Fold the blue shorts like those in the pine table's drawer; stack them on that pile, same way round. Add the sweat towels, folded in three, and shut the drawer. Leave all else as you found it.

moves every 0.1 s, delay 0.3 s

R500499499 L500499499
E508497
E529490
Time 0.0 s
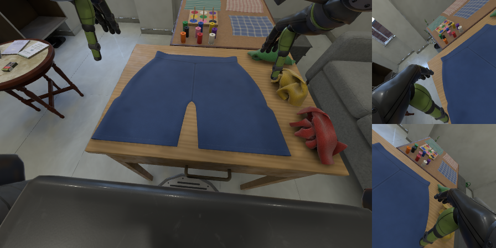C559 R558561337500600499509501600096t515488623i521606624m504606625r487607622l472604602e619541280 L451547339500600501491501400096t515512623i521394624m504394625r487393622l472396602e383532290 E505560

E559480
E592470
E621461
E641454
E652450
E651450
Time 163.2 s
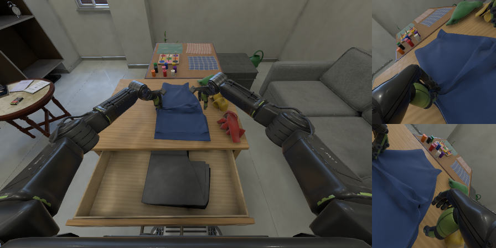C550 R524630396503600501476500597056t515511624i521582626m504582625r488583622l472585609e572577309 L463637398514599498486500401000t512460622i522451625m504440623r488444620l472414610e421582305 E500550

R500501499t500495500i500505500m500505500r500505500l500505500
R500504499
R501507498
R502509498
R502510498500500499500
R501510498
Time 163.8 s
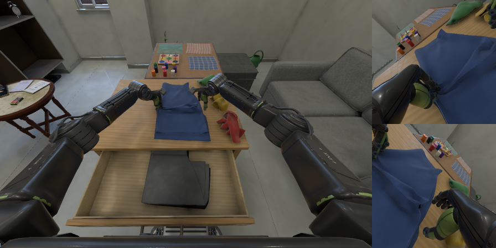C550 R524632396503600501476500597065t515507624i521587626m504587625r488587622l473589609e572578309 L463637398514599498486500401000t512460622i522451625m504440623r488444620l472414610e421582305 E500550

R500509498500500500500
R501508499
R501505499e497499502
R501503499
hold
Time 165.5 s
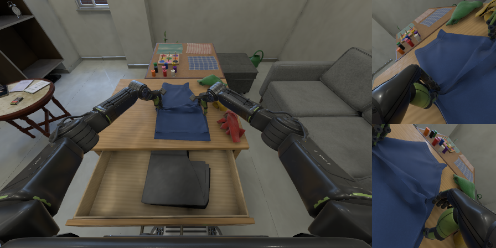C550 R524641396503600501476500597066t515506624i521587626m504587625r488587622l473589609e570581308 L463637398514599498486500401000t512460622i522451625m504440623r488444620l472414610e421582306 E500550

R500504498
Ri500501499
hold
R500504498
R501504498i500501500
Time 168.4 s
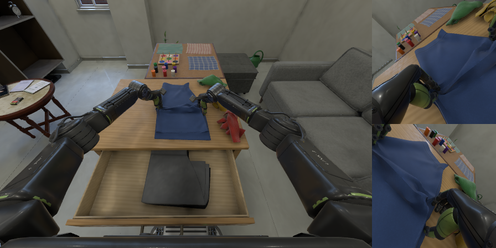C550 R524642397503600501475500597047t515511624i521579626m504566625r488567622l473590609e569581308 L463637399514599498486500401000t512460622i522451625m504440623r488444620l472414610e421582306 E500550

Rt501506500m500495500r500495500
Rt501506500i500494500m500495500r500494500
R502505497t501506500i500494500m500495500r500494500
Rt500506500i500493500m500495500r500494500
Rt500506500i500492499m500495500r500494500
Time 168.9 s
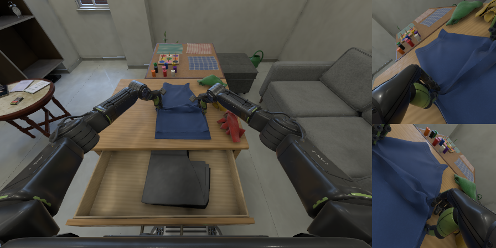C550 R524642397503600501475499597037t515516625i521576626m504558625r488559622l473590609e569581308 L463637399514599498486500401000t512460622i522451625m504440623r488444620l472414610e421582306 E500550

R502505498t500507500i500491499m500495500r500494500
Rt500507500m500494500r500494499
R502504498t500508500i500494500m500494500
Rt501508500i500494500
Rt501509499i500493499
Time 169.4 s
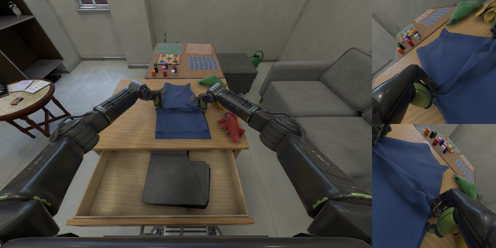C550 R524642397503600501475500597023t514521625i521567626m504549626r488548622l473590609e569581309 L463637399514599498486500401000t512460622i522451625m504440623r488444620l472414610e421582306 E500550

Rt501509499i500492499
Rt500508499i500493499
Rt500507500i499494500
Rt500506500i499494500
Rt500506500i500493500
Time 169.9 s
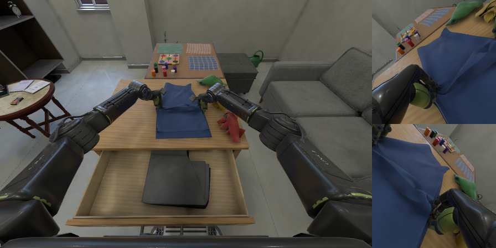C550 R524642397503600501475500597008t515530625i522560626m504546626r488547621l473590609e569581308 L463637399514599498486500401000t512460622i522451625m504440623r488444620l472414610e421582306 E500550

Rt500507500i500492499
Rt500507500i500497499
Rt500507500
Rt500509499
Rt501510497i499492498m500498499
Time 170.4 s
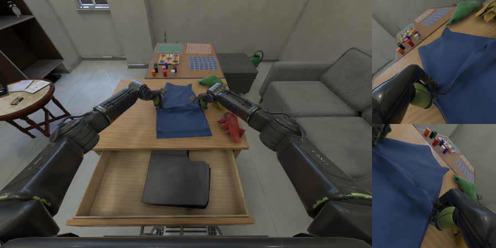C550 R524642397503600502475499597000t515536625i521555627m504546626r488547621l473590609e569581308 L463637399514599498486500401000t512460622i522451625m504440623r488444620l472414610e421582306 E500550

Rt502523490i499484494m501495496l500499500
Rt504534482i498478491m501491494
Rt505536479i498477489m501491494l500498501
Rt504535480i497478490l500497501
hold
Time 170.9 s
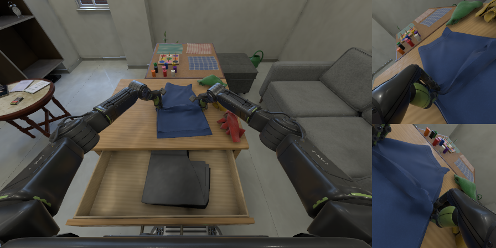C550 R524642397503600501475499597000t515542624i522555626m505545624r488547621l473589609e569581308 L463637399514599498486500401000t512460622i522451625m504440623r488444620l472414610e421582306 E500550

R502504498l500499500
hold
Rt506532482
Rl500499500
hold
hold
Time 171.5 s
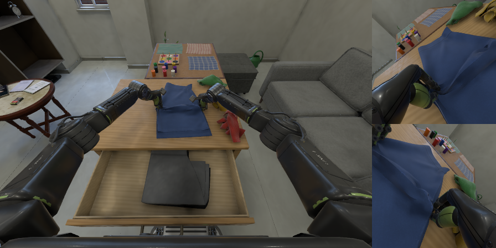C550 R524642397503600501475499597000t515550621i521553626m504545624r488547621l472587610e569581308 L463637399514599498486500401000t512460621i522451625m504440623r488444620l472414610e421582306 E500550

hold
hold
hold
hold
hold
hold
hold
Rt505525485
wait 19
R502500497
R502496497
R501493498499501499500
R500490499
R499492499
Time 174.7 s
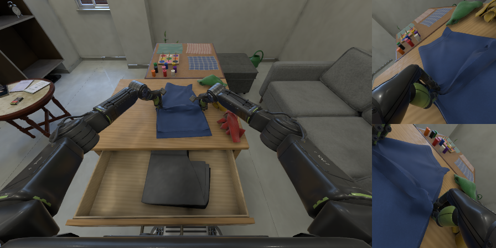C550 R524641396503600501476500597000t514551621i522553626m504545624r488547621l472586610e570581308 L463637399514599498486500401000t512460621i522451625m504440623r488444620l472414610e421582306 E500550

hold
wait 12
Rt504519489i498484493m501496498r499504501
Rt501493501i500506500m499515503r498516503l500504499
Rt501466505i501528501m499538503r498533502l500507498
Rt501456505i500536500m500539502r498537500l501505499
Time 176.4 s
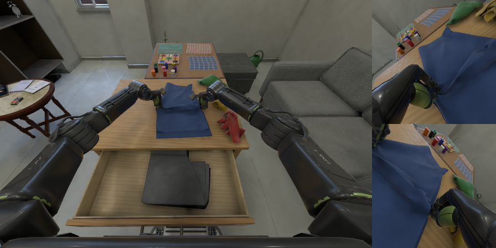C550 R524639396504600500476501597000t514551621i522553626m504545624r488547621l472586610e570580308 L463637398514599498486500401000t511460621i522451625m504440623r488444620l472414610e421582305 E500550

Rt500459501i499528499m501530498r501527498
Ri499514498m501515497r501513498l501500500
Rr501506499l500502499
Rr501503499
Rt500499500
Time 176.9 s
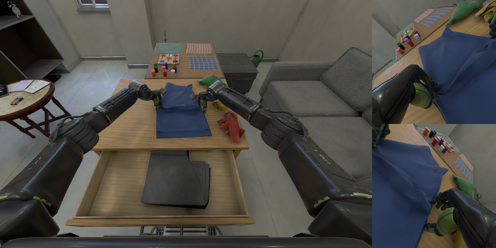C550 R524639396504600500476501597067t516507625i521589626m504588626r486589623l473592608e570580308 L463637398514599498486500401000t511460621i522451625m504440623r488444620l472414610e421582305 E500550

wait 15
R501497499
R500494500500499500500
R500491500
R499491501500500501500
R498492501
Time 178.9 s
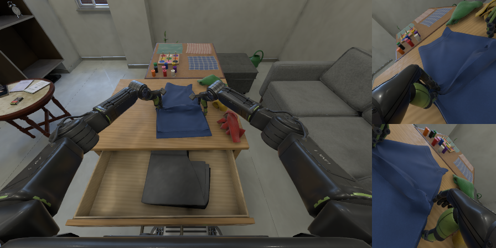C550 R524639396504600500476501597077t515501624i521592625m504593625r488593621l473591608e570579309 L463637398514599498486500401000t511460621i522451625m504440623r488444620l472414610e421582305 E500550

R496495501500501502500
R493497501500502502500
R490498500500504503500
R489497500500505503500
R489498500500505503500
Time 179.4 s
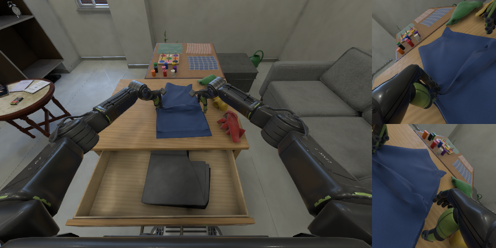C550 R523636397502600500477501597077t515501624i521592625m504593625r488593621l473591608e568578309 L463637398514599498486500401000t511460621i522451625m504440623r488444620l472414610e421582305 E500550

R489498500500504502500
R492499499499503502500
R495499499
R499499499500501500500
hold
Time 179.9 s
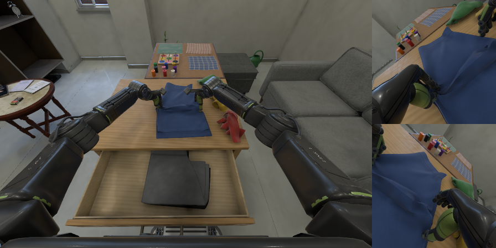C550 R516635398497600499485500599077t515501624i521592625m504593625r488593621l473591608e564578310 L463637398514599498486500401000t511460621i522451625m504440623r488444620l472414610e421582305 E500550

hold
R500499498
R500500498
R499502498
R499503498
R498504498
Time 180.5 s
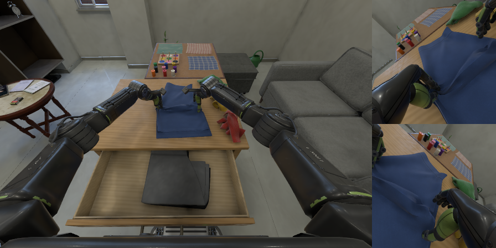C550 R516635398497600499486500599077t515501624i521592625m504593625r488593621l473591608e563578310 L463637398514599498486500401000t511460621i522451625m504440623r488444620l472414610e421582305 E500550

R498504498
R498504498
R499504498
R499504498501500501500
R499504498
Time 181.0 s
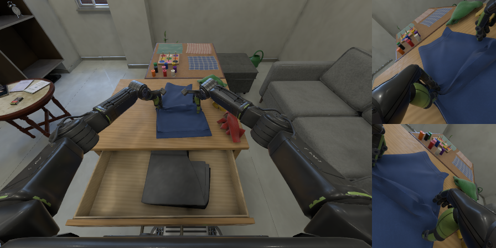C550 R515638398497600499486501599077t515501624i521592625m504593625r488593621l473591608e562580310 L463637398514599498486500401000t511460621i522451625m504440623r488444620l472414610e421582305 E500550

R499502498
R499501498
hold
hold
hold
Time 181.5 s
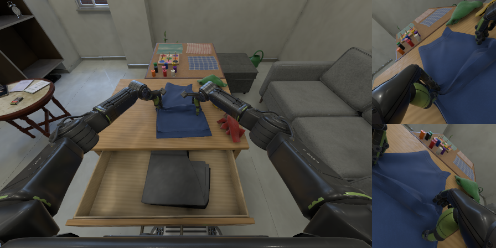C550 R514640397496600500486500599077t515501624i521592625m504593625r488593621l473591608e561581309 L463637398514599498486500401000t511460621i522451625m504440623r488444620l472414610e421582305 E500550

Rt500507500i500495500m500495500r500494500l499495501
hold
Rt500506500i500495500m500495500r500494500
Rt500506500i500495500m500495500r500495500l500501499
Rt500506500i500495500m500495500r500495500l500503498
Ri500495500m500495500r500495500l499506498
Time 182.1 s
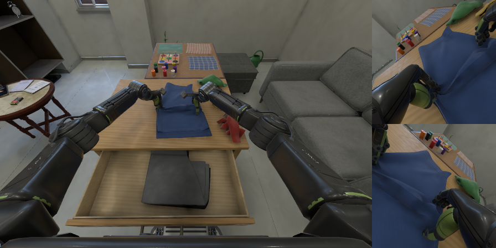C550 R514641397496600500486500599067t515506624i521588625m504589625r488588621l473584611e561581309 L463637398514599498486500401000t511460621i522451625m504440623r488444620l472414610e421582305 E500550

Rt500505500i500495500m500495500r500495500l499508498
Rt500505500i500495500m500495500r500495500
Rt500505500i500495500m500495500r500495500
Rt500505500i500495500m500496500r500495500
Ri500495500m500496500r500495500
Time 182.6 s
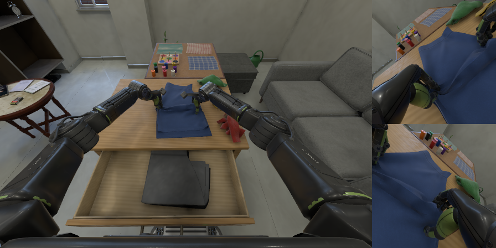C550 R514641397496600500486500599053t515512624i521580625m504581625r488580621l473587610e561581309 L463637398514599498486500401000t511460621i522451625m504440623r488444620l472414610e421582306 E500550

Rt500504500i500495500m500496500r500495500
Rt500504500i500495500m500496500r500495500
Rt500504500i500495500m500496500r500495500
Rt500504500i500495500m500496500r500495500
Rt500499500i500495500m500496500r500496500
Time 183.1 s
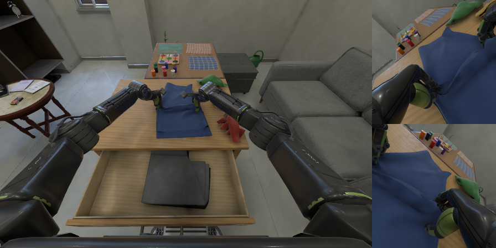C550 R514640397496600500486500599041t515517624i521571625m504574625r488571621l472590609e561581309 L463637398514599498486500401000t511460621i522451625m504440623r488444620l472414610e421582306 E500550

Ri500494500m500496500r500496500
Ri500494500m500496500r500495500
Ri500494500m500495500
Ri500494500m500495500r500495500
Ri500493499m500495500r500495500
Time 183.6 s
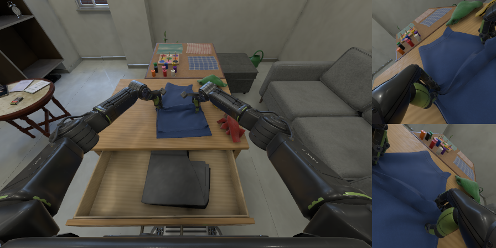C550 R514640397496600500486500599035t515517624i521565626m504569625r488565621l472590609e561581309 L463637398514599498486500401000t511460621i522451625m504440623r488444620l472414610e421582306 E500550

Ri500493499m500495500r500495500
Ri500493500m500495500r500495500
Rm500495500r500495500
Ri500493499m500494500r500495500
Ri500492498m500494500r500495500
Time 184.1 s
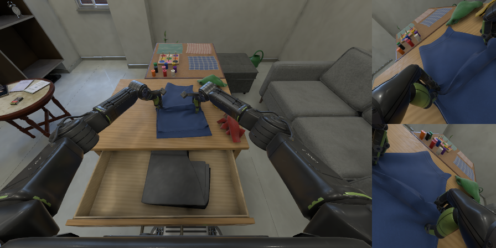C550 R514640397496600500486500599028t515516624i521556626m504562626r488557622l472590609e561581309 L463637398514599498486500401000t511460621i522451625m504440623r488444620l472414610e421582305 E500550

Rm500494499r500495500
Rm500494499r500495500
Ri499497499m500494500
Rm500494500
Rm500494499
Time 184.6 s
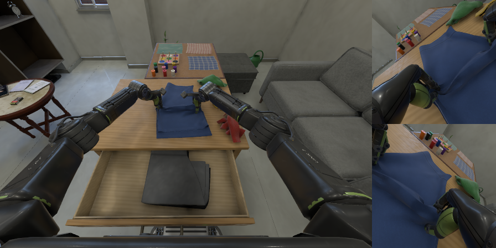C550 R514640397496600500486500599021t515516624i522549625m504555626r488549622l472590609e561581309 L463637398514599498486500401000t511460621i522451625m504440623r488444620l472414610e421582305 E500550

Rt501518497i499492497m501496497
Rt502532492i498485493m501493495l500499500
Rt503541486i497481490m501491494l500498501
Rm501492496
Rt504535487m501492497l500498501
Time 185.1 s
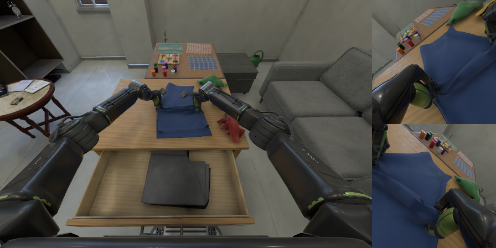C550 R514640397496600500486500599011t516521624i521546624m504548625r488547622l472590609e561581309 L463637398514599498486500401000t511460621i522451625m504440623r488444620l472414610e421582306 E500550

Rt504535486m500491496l500499500
Rt504536486m499491496
Rl500501500
Rl500503499
Rt504537485
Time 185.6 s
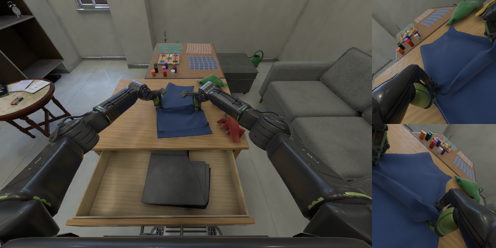C550 R514640397496600500486500599005t516526624i521546624m507545624r488546622l472586610e561581310 L463637399514599498486500401000t511460621i522451625m504440623r488444620l472414610e421582306 E500550

hold
hold
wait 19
R501497500 L501494499
R501493500 L501489499
R501488500500501499500 L501484499
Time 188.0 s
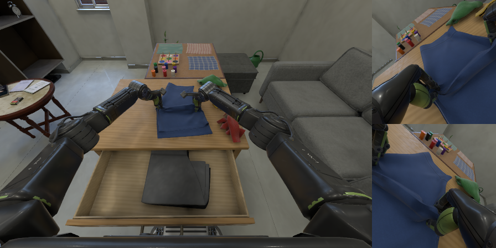C550 R514640397496600500486500599004t516527624i521547625m503544624r488546622l472587610e561581310 L463637399514599498486500401000t511460621i522451625m504440623r488444620l472414610e421582306 E500550

R501483500 L501480498
R500481500 L501477499
R501481499 L501477498
R500481498 L501478498
R500481498 L501478499
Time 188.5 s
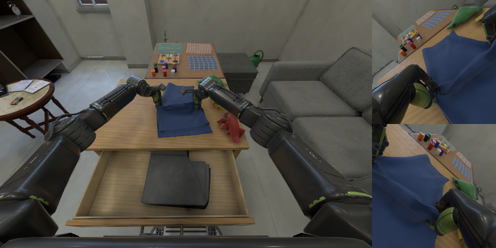C550 R514634398497600499487500599004t516527624i521547625m503544624r488546622l472587610e562578310 L463629398514599498486500401000t511459621i522451625m504440623r488444620l472414610e419579306 E500550

R500481498e502489503 L501479498
R501480499 L501479498
R501479498 L500478497
R500480497500500501500 L501478496
R501480497 L500478495
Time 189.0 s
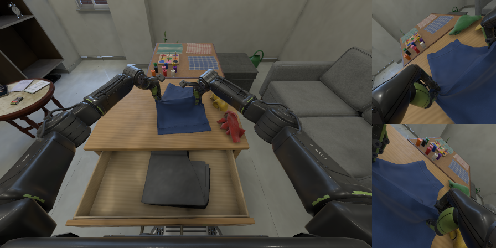C550 R514625398497600500487500599004t516527624i521547625m503544624r488546622l472587610e564574311 L463618398514599498486500401000t511459621i522451625m504439623r488444620l472414610e417574307 E500550

R501480496499500502500 L500478495
R501480495 L500479494
R500479495500499502500 L501479493m500502499
R500479495500499502500 L501478493
R501480495499500502500 L501479493e496490500
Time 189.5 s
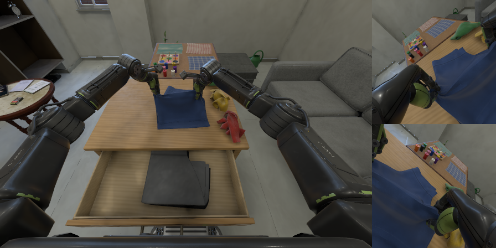C550 R514615397494600499487500599004t516527624i521547625m503544624r488546622l472587610e567570312 L463607396514599498486500401000t511459621i522451625m504439623r488444620l472414610e415571307 E500550

R501480494 L500480492e496489501
R501481494500500502500 L500479492
R500481493 L501480492
R501481492500500501500t503536485 L501480491
R500480491499500501500 L500480490
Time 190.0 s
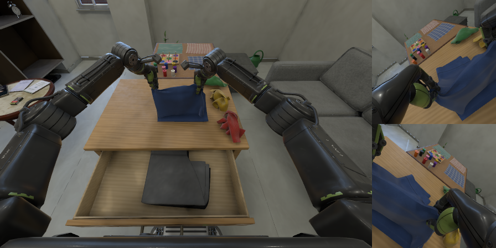C550 R513605395491600499486500599003t516528624i521547625m503544624r488546622l472587610e570567312 L463597393514599498486500401000t511459621i522451625m504439623r488444620l472414610e412566306 E500550

R500481490499500502500 L500480489
R500481489e506492500 L500480489
R501482489500500501500e506492500 L500481489
R501483490500500501500e505495499 L500483489
R500485491e504495499 L501486490
